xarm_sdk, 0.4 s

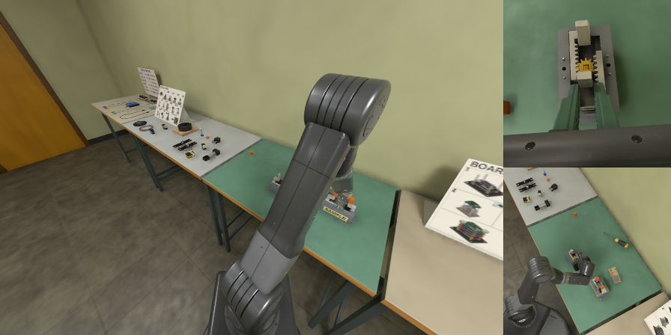R 490 -187 84, 39 50 -77, 78 -62 0, 15. Base. Camera -82 -1 618, 79 1 -61, 1 -100 0
arm.set_servo_cartesian([490.0, -187.5, 83.8, -179.9, -39.5, 51.5])
arm.set_gripper_position(117)
base.move(0.0, 0.0, 0.0)

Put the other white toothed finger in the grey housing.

arm.set_servo_cartesian([489.5, -187.5, 77.9, -180.0, -39.4, 51.5])
arm.set_gripper_position(2)
base.move(-0.1, 0.0, 0.0)
